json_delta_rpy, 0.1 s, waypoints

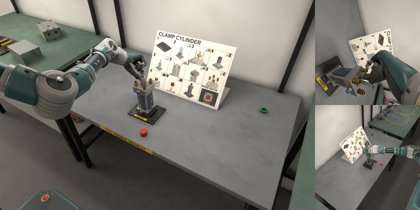R 637 -361 194, 16 -48 -86, 95 32 0, 9, tips 15 30 124, 15 64 126, 7 44 71, -10 40 64, -21 39 56. Base. Camera -12 -885 771, 61 42 -67, 52 -85 -6

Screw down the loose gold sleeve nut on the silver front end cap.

{"arm": {"position": {"x": -0.9, "y": -1.4, "z": -0.3}, "rotation": {"roll": 0.2, "pitch": 0.0, "yaw": -0.4}, "thumb": {"thumb_x": 0.0, "thumb_y": -0.2, "thumb_z": 0.0}, "index": {"index_x": -0.5, "index_y": 0.2, "index_z": 0.0}, "middle": {"middle_x": -0.1, "middle_y": 0.1, "middle_z": 0.7}, "ring": {"ring_x": 0.0, "ring_y": 0.0, "ring_z": 1.9}, "little": {"little_x": -0.1, "little_y": 0.0, "little_z": 2.3}}, "base": {"forward": 0.7, "left": 0.0, "turn_left": 0.0}}
